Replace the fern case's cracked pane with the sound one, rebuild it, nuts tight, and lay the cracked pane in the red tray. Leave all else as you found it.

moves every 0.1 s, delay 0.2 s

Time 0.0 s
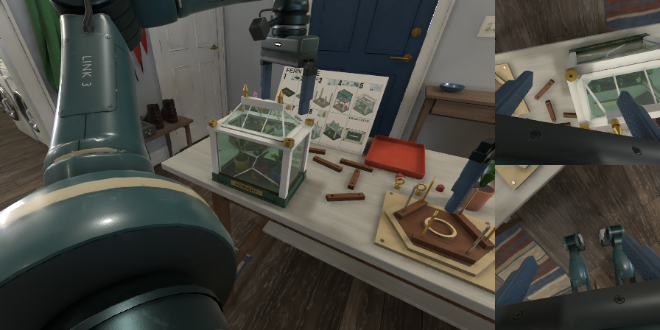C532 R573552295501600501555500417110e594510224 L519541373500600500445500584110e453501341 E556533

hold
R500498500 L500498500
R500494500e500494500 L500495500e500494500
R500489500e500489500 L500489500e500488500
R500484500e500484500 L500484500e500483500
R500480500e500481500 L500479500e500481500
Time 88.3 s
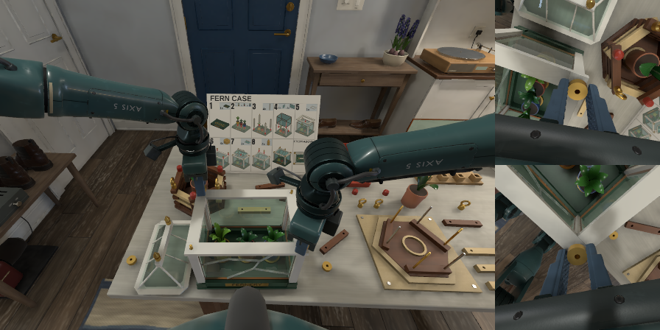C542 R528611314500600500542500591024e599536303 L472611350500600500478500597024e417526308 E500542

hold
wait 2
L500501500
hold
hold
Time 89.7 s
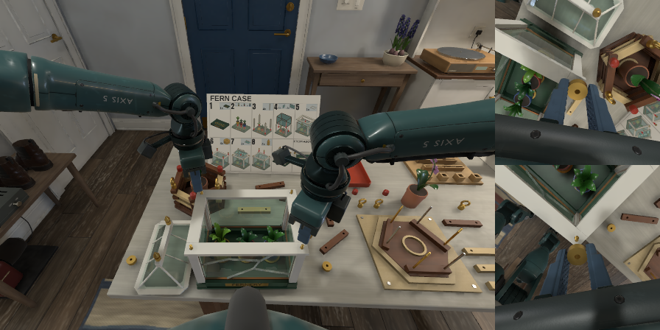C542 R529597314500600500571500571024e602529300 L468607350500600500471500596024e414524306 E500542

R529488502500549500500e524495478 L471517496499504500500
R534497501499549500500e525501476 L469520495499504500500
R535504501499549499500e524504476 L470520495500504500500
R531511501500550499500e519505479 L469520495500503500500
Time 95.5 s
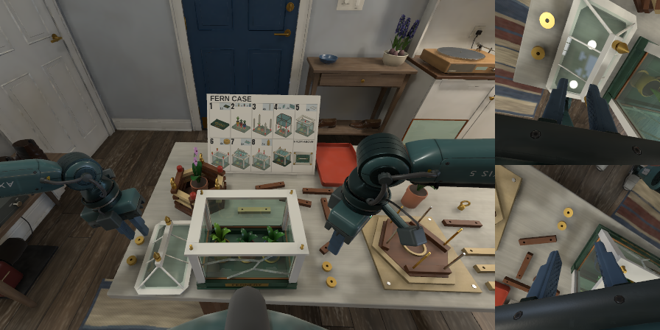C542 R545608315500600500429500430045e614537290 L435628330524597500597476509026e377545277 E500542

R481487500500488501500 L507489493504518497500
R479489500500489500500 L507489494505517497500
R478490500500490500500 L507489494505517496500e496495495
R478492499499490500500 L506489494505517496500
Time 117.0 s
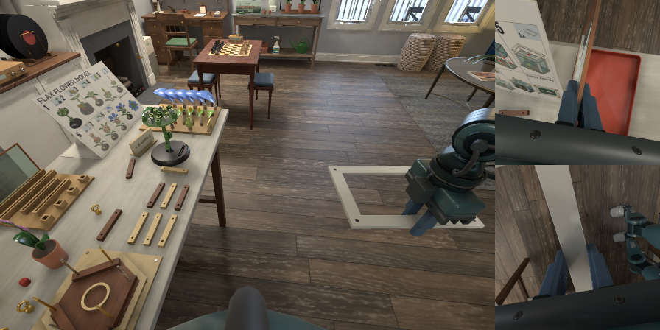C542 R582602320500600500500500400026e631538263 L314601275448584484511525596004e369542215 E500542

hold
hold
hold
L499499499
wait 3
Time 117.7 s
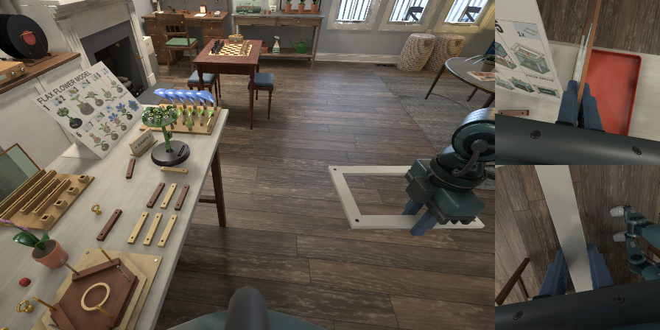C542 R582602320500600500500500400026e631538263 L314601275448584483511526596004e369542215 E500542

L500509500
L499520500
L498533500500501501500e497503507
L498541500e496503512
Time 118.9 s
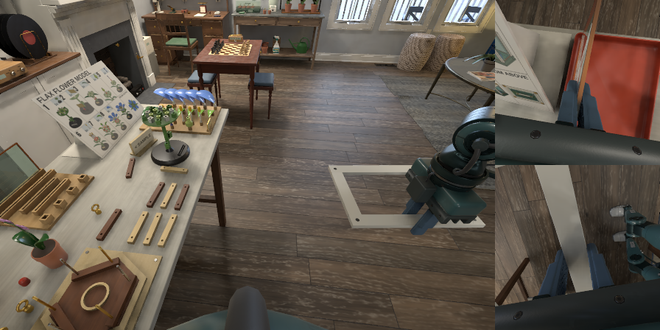C542 R582602320500600500500500400026e631538263 L313631274448584484511526596004e366543225 E500542

L499502496
hold
hold
L500501499500500499513
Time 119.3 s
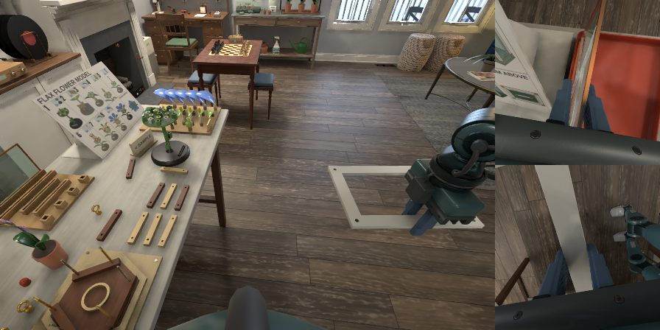C542 R582602320500600500500500400026e631539263 L313633273447583484511526596016e366544225 E500542

L500502500
L500502503500500500517
L501503507
L502503511500500500517
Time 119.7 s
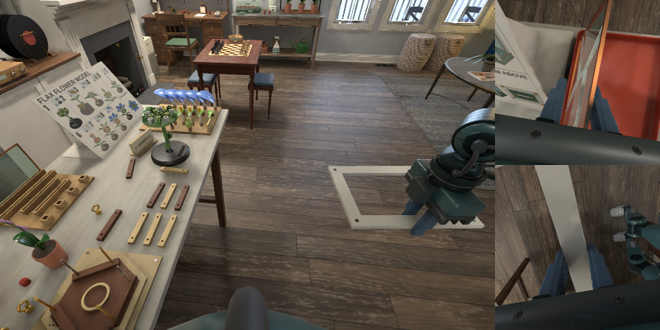C542 R582602320500600500500500400026e631539263 L313633273448584484511526596033e366544225 E500542

L502504513
L501505513501500500516
L501507513
L501509512501501500514
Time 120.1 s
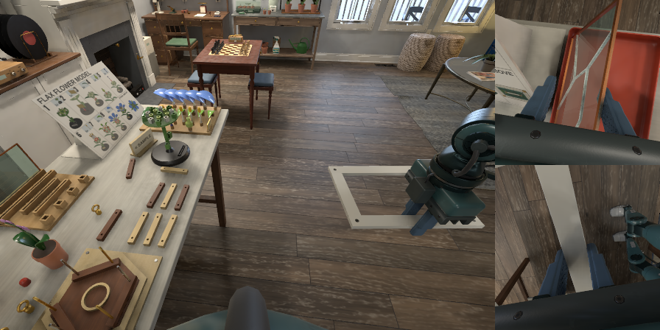C542 R582602320500600500500500400026e631539263 L313635279448584484511525596064e366545231 E500542

L501512511501500500500
L501515511502500500500
L501518512502500501500
L501521512502500500500
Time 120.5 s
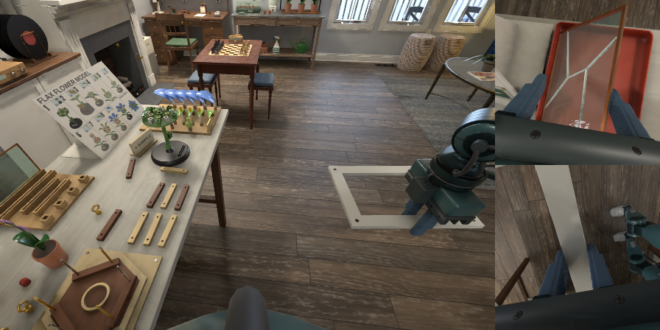C542 R582602320500600500500500400026e631539263 L314641284448584486512523596078e365546239 E500542

L501522511503500500500
L500521509503500500500
L500519507503500500500
L500517506503500500500
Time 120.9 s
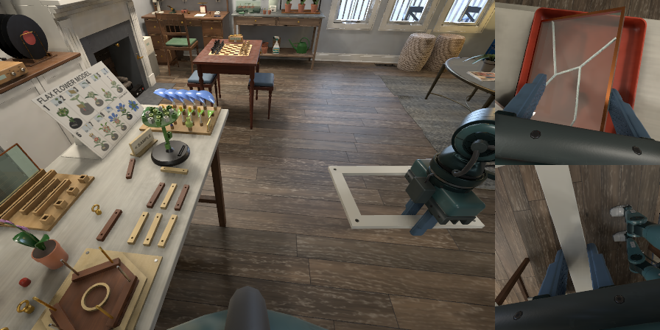C542 R582602320500600500500500400026e631539263 L315649288448585488511521597078e366549246 E500542

L500511506503501500500e502508504
L501504506503500500500
L501500503504500499500
L501500504504501499500
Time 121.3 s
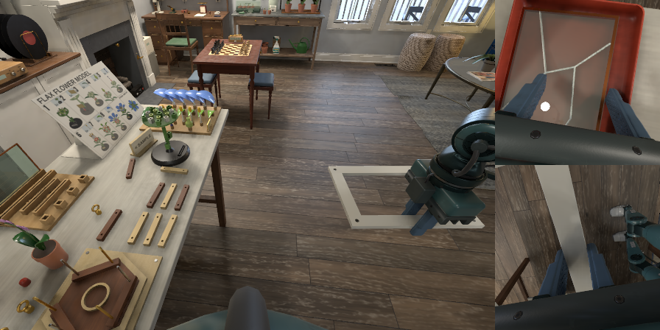C542 R582602320500600500500500400026e631539263 L315656291448585492511516598078e368553252 E500542

L500501504
L500500504
L500496504
L501493503
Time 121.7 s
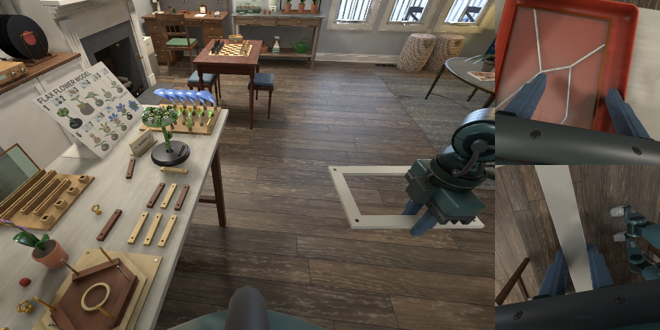C542 R582602320500600500500500400026e631539263 L315656293449586495512513598078e367553251 E500542

hold
hold
hold
hold
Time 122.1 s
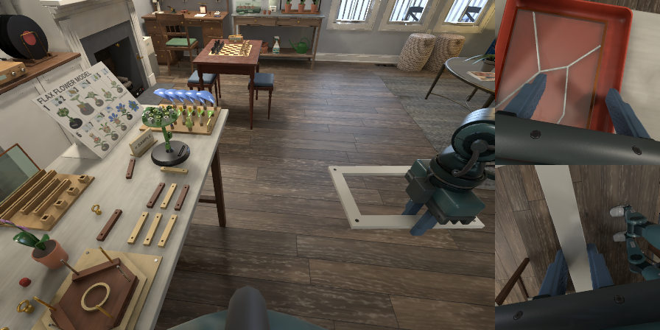C542 R582602320500600500500500400026e631539263 L315654294449586495512513598078e367552251 E500542

L500490500
L500480500500500500492
L499472499500501499500
L499468499500504498492
L497469499499508496492
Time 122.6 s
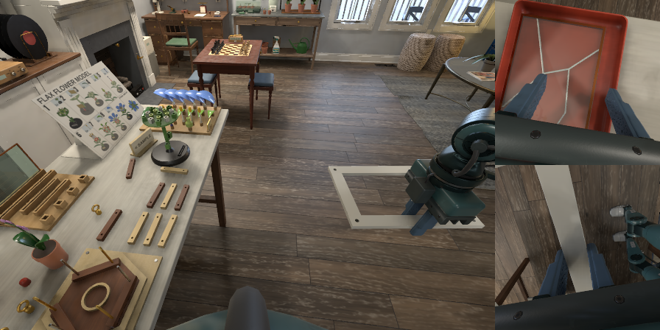C542 R582602320500600500500500400026e631539263 L315648294449586496513513598073e366550248 E500542

L495473499499512494500
L493476498499515494493
L493477499499516495500
L494477499499515495500
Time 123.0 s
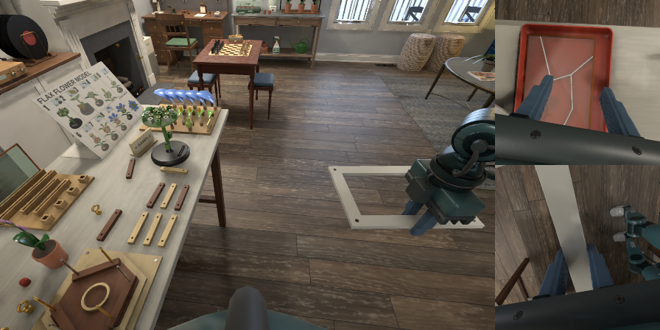C542 R582602320500600500500500400026e631539263 L313634294454589502527512595057e365545237 E500542

L494477499500515495500
L494477499500516495500
L494477499500516496500
L493477499501516497500e501501486
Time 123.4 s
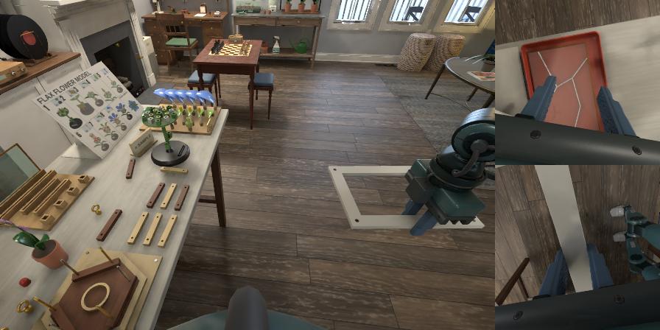C542 R582602320500600500500500400026e631539263 L310622293462592512553510584055e366542227 E500542

L493477499501516497500
L494477499501516497500
L494477499501516497500
L494476499502516498500
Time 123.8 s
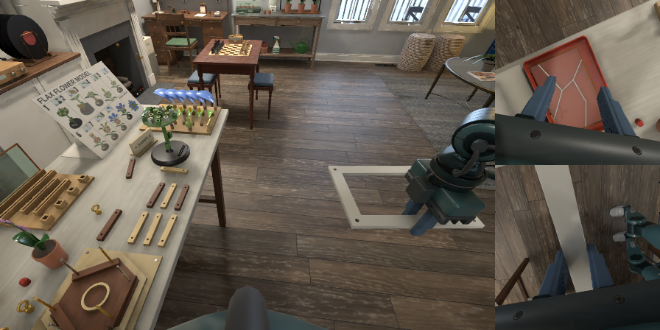C542 R582602320500600500500500400026e631539263 L307612292470593521572507569055e367542222 E500542

L494476499503516499500
L493476499503516499500
L493476499503516499500
L494476500503516500500
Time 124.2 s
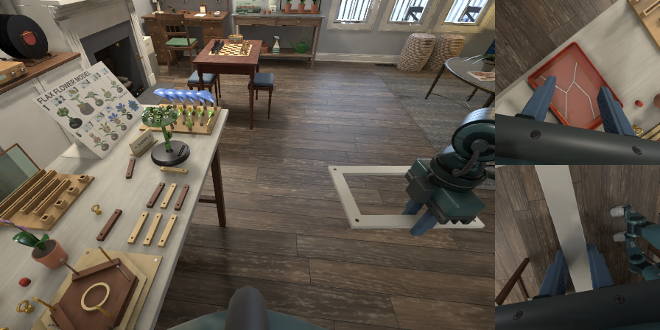C542 R582602320500600500500500400026e631539263 L305602292476593530585504553055e367542220 E500542

L494476499503516500500
L493476499504516500500
L493476499504516501500
L493476499504516502500
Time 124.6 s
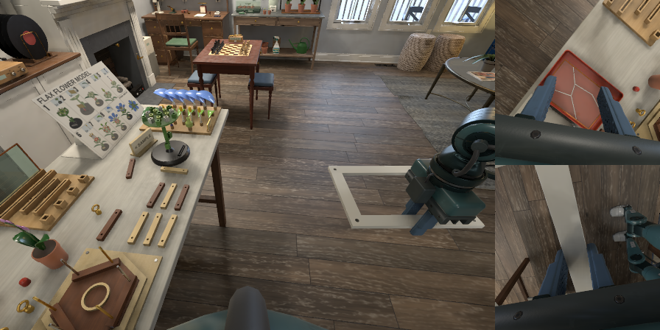C542 R582602320500600500500500400026e631539263 L302591291485591539595503531055e367542220 E500542

L494476499505515502500
L495479499505513501500
L495483500504511501500
L497490500502506501500
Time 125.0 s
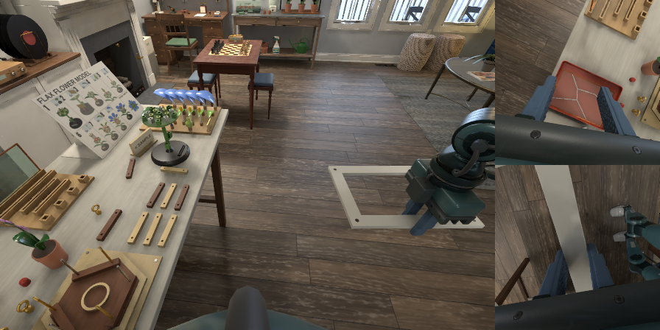C542 R582602320500600500500500400026e631539263 L299581290492588547600504509055e366542224 E500542

hold
L499500499500500500500
L499500499
hold
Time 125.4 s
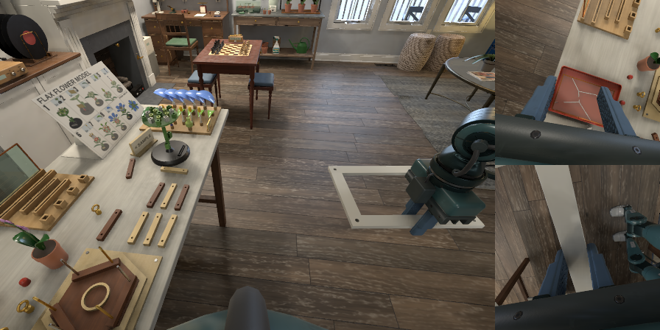C542 R582602320500600500500500400026e631539263 L298577290495587550600505501055e366542228 E500542

R500499500 L500501500
R500503500e500502500 L500505500e500507500
R500510500e500510500 L500511500e500515500
R500517500e499517500 L500518500e500518499
R500523500e500520500 L500525499e500519498
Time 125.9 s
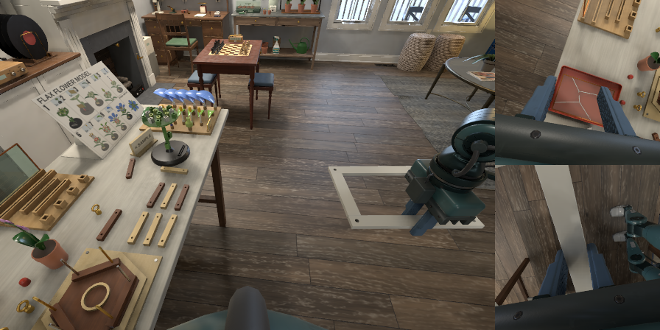C542 R582603320500600500500500400026e631539263 L298578290495586550600505501055e366544228 E500542

R500519500e499519500 L500522499e500519499
R499517500e500518500 L499519500e500518500
R499514500e500517500 L499516500e499517500
R500513500e500516499 L500514500e499515500
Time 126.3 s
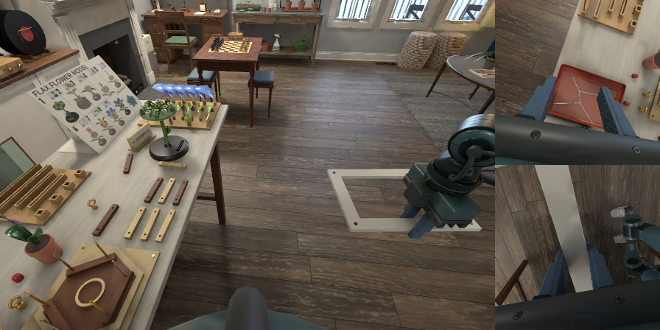C542 R582604320500600500500500400026e631539263 L298579290495587550600505501055e366543227 E500542

R500513500e500515499 L500514500e500515499
R500514500e499516500 L500516499e500516499
R500516501e500517500 L500518500e500517499
R500514500e500517499 L499516500e499516500
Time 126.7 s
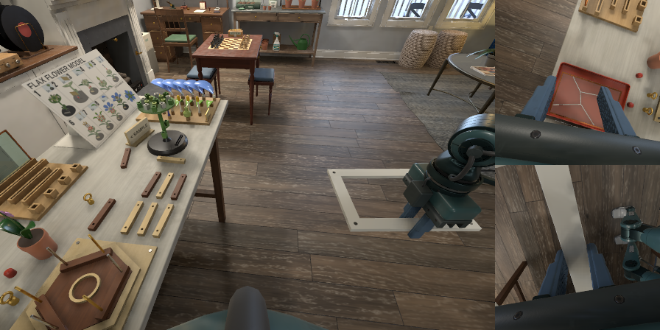C542 R582605320500600500500500400026e631539263 L298579290495587550600505501055e366544227 E500542

R500512500e500515499 L499513500e500515501
R500508500e500514499 L500510499e499515501
Re500509499 Le500509501
Re500503499 Le499503500
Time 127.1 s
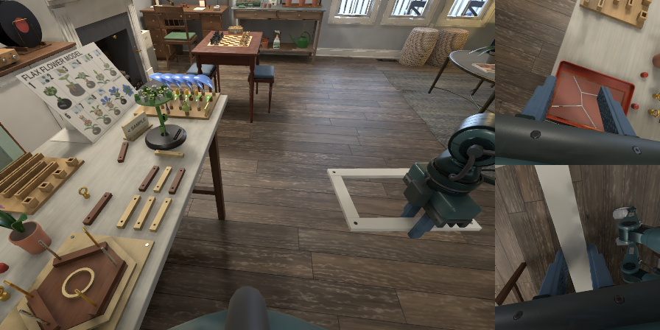C542 R582604320500600500500500400026e631539263 L298579290495587550600505501055e366543228 E500542

Re499500499 Le500500500
hold
hold
B502500500
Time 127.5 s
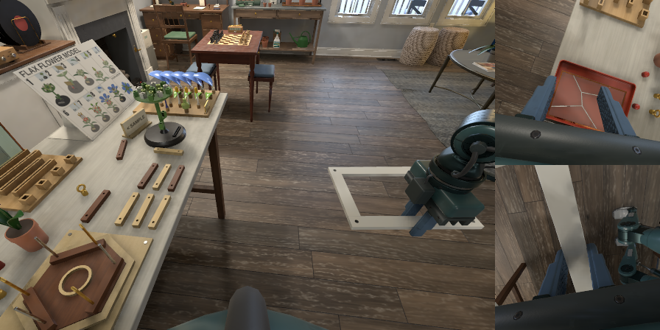C542 R582602320500600500500500400026e631538263 L298577290495587550600505501055e366543228 E500542

B508501498
B519503496
B531505493
B542506491
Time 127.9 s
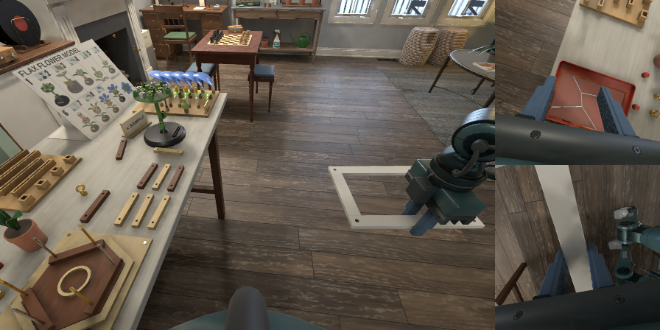C542 R582602320500600500500500400026e631538264 L298577290495586550600505501055e366543228 E500542

L500501502 B550506488
B556507487
B561508486
B564508486
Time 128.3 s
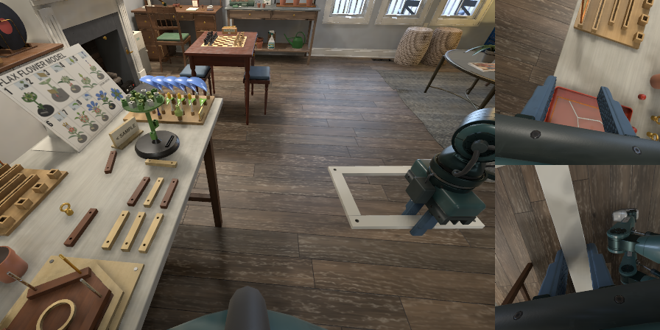C542 R582602320500600500500500400026e630538266 L298577290495586550600505501055e365543232 E500542

B565508485
B563508485
B559508486
B553507488
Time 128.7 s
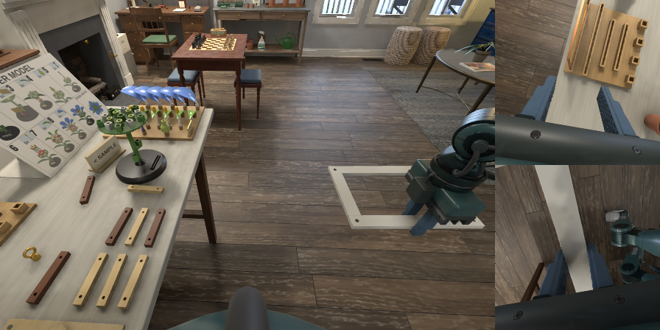C542 R582602320500600500500500400026e630538265 L298577290495587550600505501055e365543232 E500542

B545506490
B536504492
B526503494
B515502496
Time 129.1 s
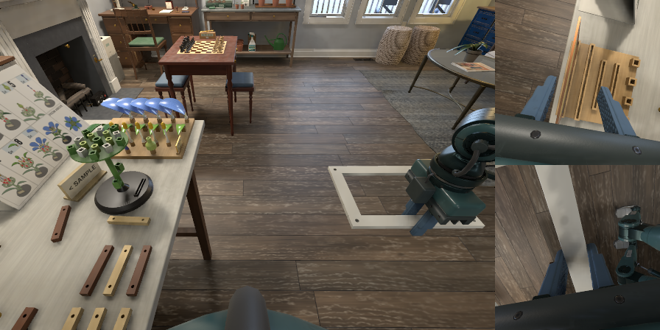C542 R582602320500600500500500400026e631538264 L298577290495587550600505501055e366543230 E500542

hold
hold
hold
hold
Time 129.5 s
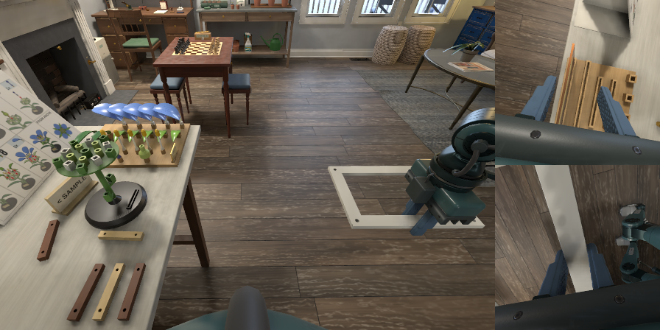C542 R582602320500600500500500400026e631538263 L298577290495587550600505501055e366543228 E500542

hold
hold
hold
L499509495500500500497
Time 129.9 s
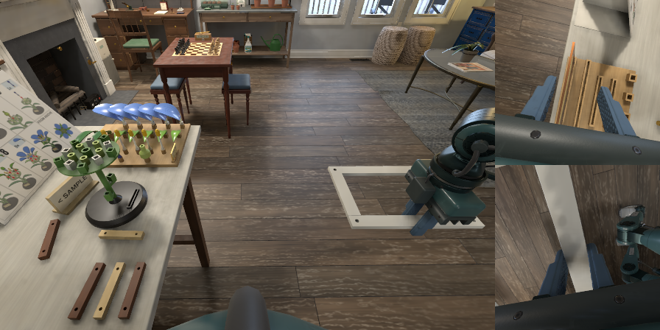C542 R582602320500600500500500400026e631538263 L298577290495587550600505501055e366543228 E500542

L498519490
L497530485
L497537484501500501500
L497536488
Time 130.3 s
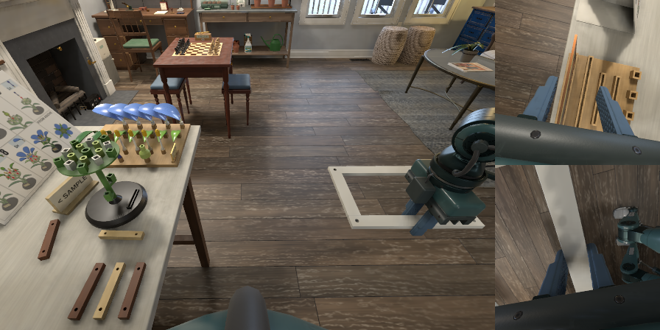C542 R582602320500600500500500400026e631538263 L297585287495587550600505501052e366544225 E500542

L498529494
L498524498
L498521500
L498519500
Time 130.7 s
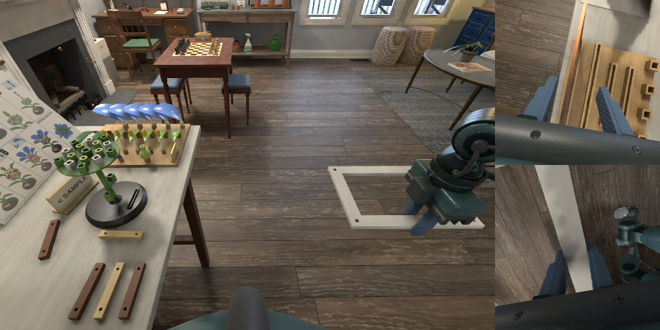C542 R582602320500600500500500400026e631538263 L296599284495586550600505501052e367546223 E500542

L499516499
L499509500
L500503500
hold
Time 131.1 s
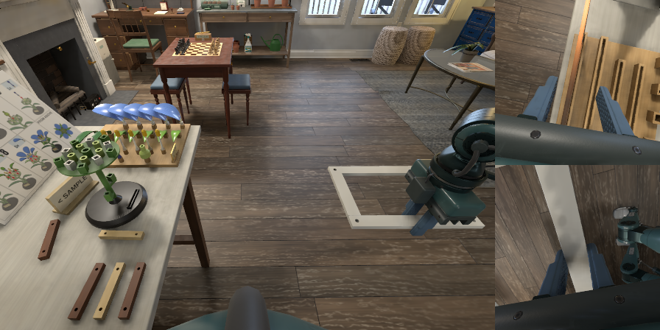C542 R582602320500600500500500400026e631538263 L296605284495586550600505501052e366547225 E500542

L500500499500500500492
hold
L500500500500500500492
hold
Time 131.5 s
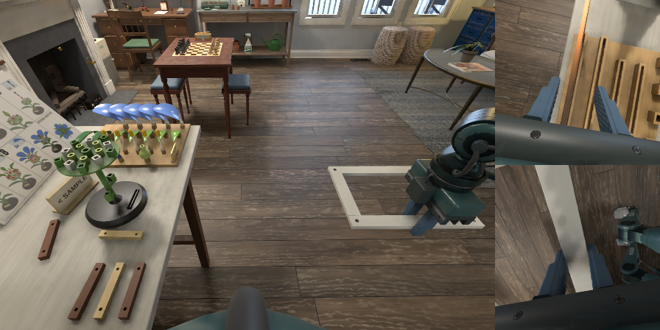C542 R582602320500600500500500400026e631538263 L296606284495586550600505501044e366547225 E500542

L500500500500500500492
hold
L499500499500500500492
hold
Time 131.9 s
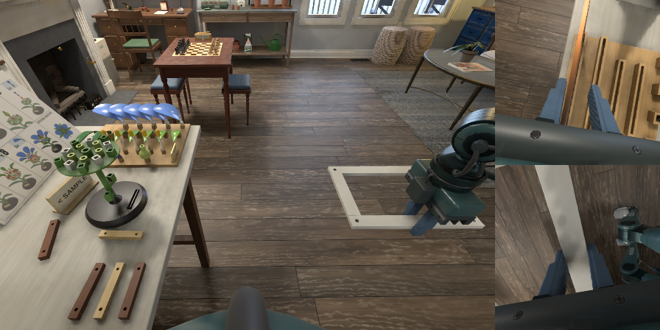C542 R582602320500600500500500400026e631538263 L296606284495586550600505501030e366547225 E500542

L500500500500500500492
hold
L500500500500500500494
hold
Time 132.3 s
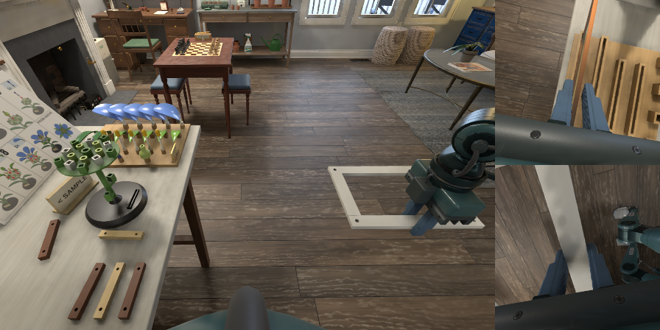C542 R582602320500600500500500400026e631538263 L296605284495586550600505501013e366547225 E500542

L500500500500500500497
hold
hold
hold
